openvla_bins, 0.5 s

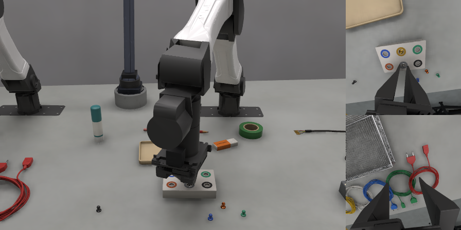R -434 35 721, 4 86 51, 100 -1 -5, 75. L 33 127 714, 0 91 42, 94 15 -32, 17. Camera 474, 0 -89 -45

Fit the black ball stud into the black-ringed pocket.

128 128 128 128 128 128 255 73 122 106 102 145 150 76
